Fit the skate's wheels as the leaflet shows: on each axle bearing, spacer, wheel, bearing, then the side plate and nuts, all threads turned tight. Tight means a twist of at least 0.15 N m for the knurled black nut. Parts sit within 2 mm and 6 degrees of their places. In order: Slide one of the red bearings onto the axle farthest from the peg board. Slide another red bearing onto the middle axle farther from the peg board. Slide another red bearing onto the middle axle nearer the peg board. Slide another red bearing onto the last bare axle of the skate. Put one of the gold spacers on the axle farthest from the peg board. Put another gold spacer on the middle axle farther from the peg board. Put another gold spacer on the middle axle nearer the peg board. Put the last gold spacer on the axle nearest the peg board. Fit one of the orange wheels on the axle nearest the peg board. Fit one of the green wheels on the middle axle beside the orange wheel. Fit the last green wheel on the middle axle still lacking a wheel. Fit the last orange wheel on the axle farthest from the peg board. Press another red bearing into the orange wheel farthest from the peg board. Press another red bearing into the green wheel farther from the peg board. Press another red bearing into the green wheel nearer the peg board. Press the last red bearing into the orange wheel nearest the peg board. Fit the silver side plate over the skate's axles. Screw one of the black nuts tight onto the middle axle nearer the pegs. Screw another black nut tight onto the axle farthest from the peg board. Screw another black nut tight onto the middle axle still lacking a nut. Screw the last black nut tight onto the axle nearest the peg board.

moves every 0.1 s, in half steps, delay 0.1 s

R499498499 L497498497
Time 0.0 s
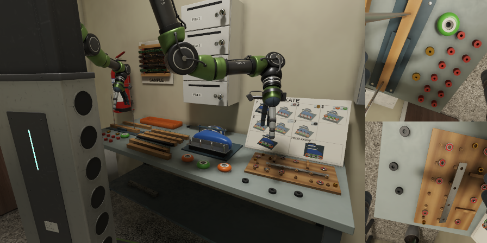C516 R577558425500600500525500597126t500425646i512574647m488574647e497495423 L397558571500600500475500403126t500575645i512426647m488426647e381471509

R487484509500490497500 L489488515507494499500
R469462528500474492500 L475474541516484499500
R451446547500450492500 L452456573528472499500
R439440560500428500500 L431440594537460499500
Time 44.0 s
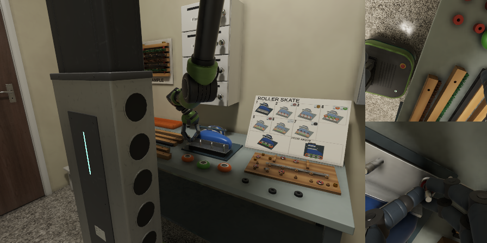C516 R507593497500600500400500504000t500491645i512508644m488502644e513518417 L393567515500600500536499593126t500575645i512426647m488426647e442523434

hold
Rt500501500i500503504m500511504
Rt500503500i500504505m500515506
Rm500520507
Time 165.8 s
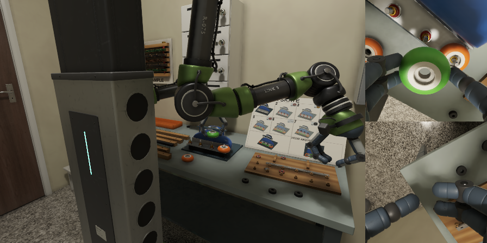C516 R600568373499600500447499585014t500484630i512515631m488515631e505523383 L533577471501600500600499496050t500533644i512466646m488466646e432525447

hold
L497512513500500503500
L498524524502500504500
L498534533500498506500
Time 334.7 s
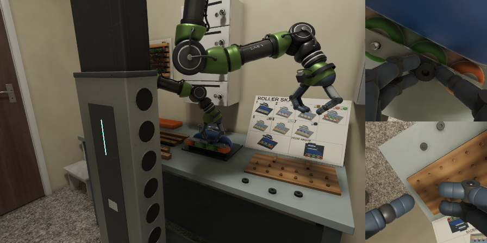C516 R599539400500600500448500585024t500479629i512520631m488520631e504495411 L533588477500600500596500473017t500518644i512485646m488484646e437496476

L497500497500604500500
L498500499500624500500t500492497i500505498
L497500497497642500500i500506498m500505498
L497500497497650500500t500491497
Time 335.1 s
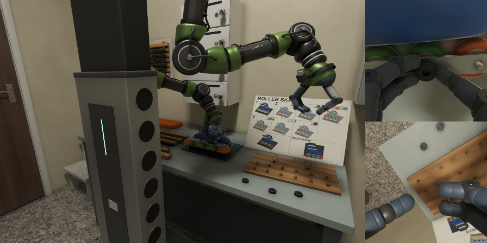C516 R599539400500600500448501585024t500479629i512520631m488520631e504495411 L533588477500600501563501422016t500518645i512485646m488485646e443496477

L496498499497654500500m500506498
L496498499500654500500t500492497
L496498499499654502500
L496498499500652503500
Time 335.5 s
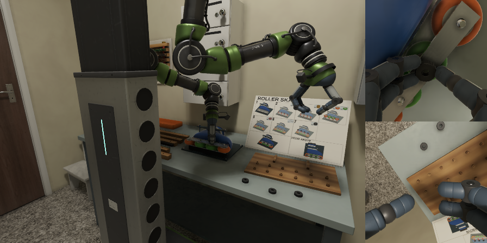C516 R599539400500600500448500585024t500479629i512520631m488520631e504495411 L533588477501600500478501402016t500518645i512485646m488485646e459492481

L497498500500652503500
L497498500502652501500
L497498500502652501500
L496498502502652501500
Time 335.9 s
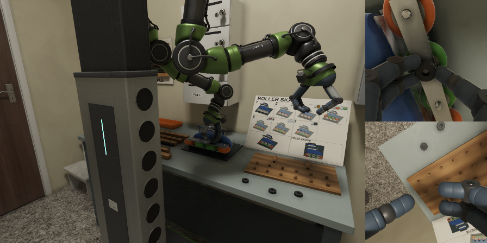C516 R599539400500600500448500585024t500479629i512520631m488520631e504495411 L533588477501600500410501456016t500518644i512485646m488485646e474486480

L497498500500652503500
L497498500500652503500
L499498502502652501500
L499498502501652498500
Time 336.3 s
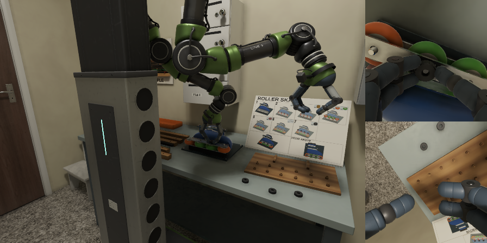C516 R599539400500600500448500585024t500479629i512520631m488520631e504495411 L533588477500600499415501553016t500518644i512485646m488485646e474486473

L499498502501652498500
L499498502503652500500
L500498500503652500500
L500498500503652500500
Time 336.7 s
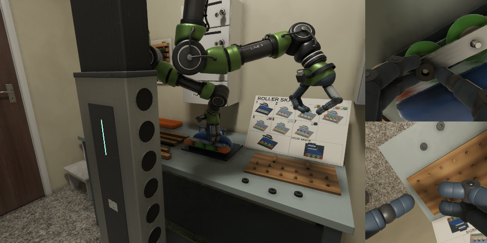C516 R599539400500600500448500585024t500479629i512520631m488520631e504495411 L533588478500600499477501597016t500518644i512485646m488485646e463491471

L498498499501652498500
L498498499501652498500
L498496499501642498500
L498498499501624498500
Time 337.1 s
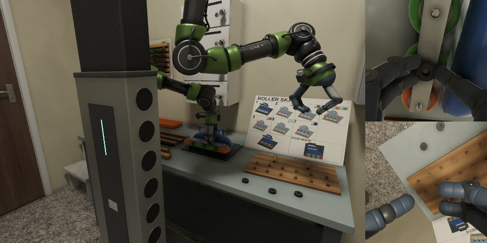C516 R599539400500600500448500585024t500479629i512520631m488520631e504495411 L533588478499600499562501579016t500518644i512485646m488485646e447495473

L498498499500606497500
L498498499500584497500
L498496499500552497500
hold
